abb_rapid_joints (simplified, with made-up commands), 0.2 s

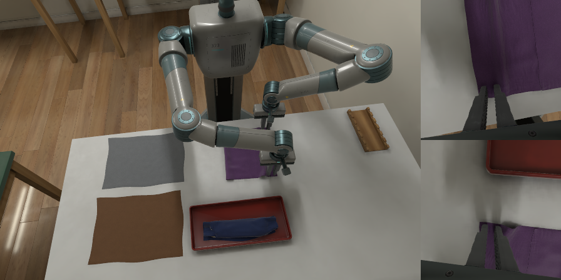R joints 89 0 -95 78 -90 85 -97, 603 119 876, -1 0 -100, -8 -100 0, 14. L joints 111 30 -123 141 83 -63 103, 383 139 876, 0 0 -100, -8 -100 0, 14. Torso joints 663. Base. Camera 1037 -133 1934, -51 1 -86, 11 99 -6
T_ROB_R: MoveAbsJ [88.7,-0.4,-94.7,77.6,-90.1,84.9,-97.3], v10, fine, tool0;
T_ROB_R: g_MoveTo 14.0;
T_ROB_L: MoveAbsJ [110.5,29.8,-123.1,141.4,83.4,-62.6,103.5], v10, fine, tool0;
T_ROB_L: g_MoveTo 13.8;
Set_torso [663.3];
Set_base [0.0,0.0,0.0];

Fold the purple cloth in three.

T_ROB_R: MoveAbsJ [89.5,-0.6,-94.3,77.6,-89.6,85.5,-97.2], v50, fine, tool0;
T_ROB_R: g_MoveTo 17.9;
T_ROB_L: MoveAbsJ [111.6,30.2,-122.5,141.8,85.0,-62.8,102.8], v40, fine, tool0;
T_ROB_L: g_MoveTo 17.6;
Set_base [0.1,0.0,0.0];
